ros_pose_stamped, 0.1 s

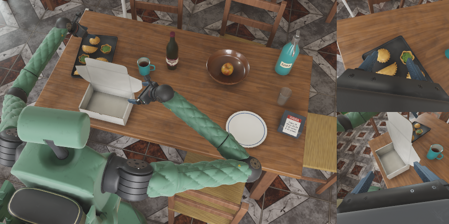R 584 -75 307, 25 75 -61, 95 -31 0, 110. L 1023 391 137, 53 -38 -76, -56 -83 2, 78. Base. Camera -309 -484 1809, 48 13 -87, 27 -96 0
right_pose: {position: {x: 0.5845, y: -0.0747, z: 0.3068}, orientation: {x: -0.727, y: -0.527, z: -0.356, w: 0.258}}
right_gripper: {position: 0.1100}
left_pose: {position: {x: 1.0227, y: 0.3913, z: 0.1371}, orientation: {x: 0.898, y: -0.270, z: 0.330, w: 0.111}}
left_gripper: {position: 0.0784}
base: {forward: 0.0000, left: 0.0000, turn_left: 0.000}

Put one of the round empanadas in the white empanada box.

right_pose: {position: {x: 0.5846, y: -0.0749, z: 0.3069}, orientation: {x: -0.727, y: -0.527, z: -0.356, w: 0.257}}
left_pose: {position: {x: 1.0675, y: 0.3972, z: 0.0890}, orientation: {x: 0.915, y: -0.212, z: 0.335, w: 0.075}}
base: {forward: 0.0001, left: 0.0001, turn_left: 0.000}
